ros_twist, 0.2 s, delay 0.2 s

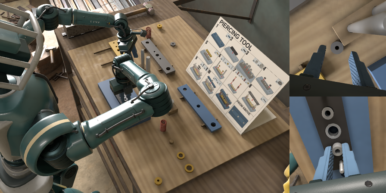R 432 -42 72, 0 1 -100, 97 -26 0, 17. L 621 125 69, 13 -22 -97, -86 -51 0, 42. Base. Camera -61 -720 1065, 43 48 -76, 74 -67 -1

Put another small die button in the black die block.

right_twist: {linear: {x: 0.000, y: 0.000, z: 0.000}, angular: {x: 0.00, y: 0.00, z: 0.00}}
right_gripper: {position: 0.000}
left_twist: {linear: {x: 0.004, y: -0.010, z: -0.064}, angular: {x: 0.00, y: 0.00, z: 0.00}}
left_gripper: {position: 0.042}
cmd_vel: {linear: {x: 0.000, y: 0.000}, angular: {z: 0.00}}
